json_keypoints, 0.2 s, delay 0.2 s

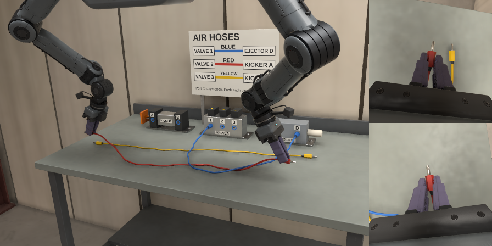R 219 -335 939, 0 -45 -89, -100 0 0, 14. L 206 476 939, -1 45 -89, 100 0 -1, 14. Base. Camera -869 -630 1420, 82 49 -30, 50 -87 -6
{"right": {"points": [219.0, -280.5, 1046.5, 235.8, -334.9, 939.4, 201.3, -334.9, 939.6]}, "left": {"points": [206.3, 422.2, 1046.1, 222.9, 476.1, 938.8, 188.4, 476.1, 939.0]}, "base": [0.0, 0.0, 0.000]}

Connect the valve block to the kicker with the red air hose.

{"right": {"points": [239.7, -234.5, 1064.8, 262.1, -285.4, 957.9, 242.2, -290.2, 958.0]}, "left": {"points": [226.9, 410.4, 1064.5, 247.5, 461.1, 957.2, 227.5, 465.4, 957.4]}, "base": [-0.2, 0.1, 0.000]}
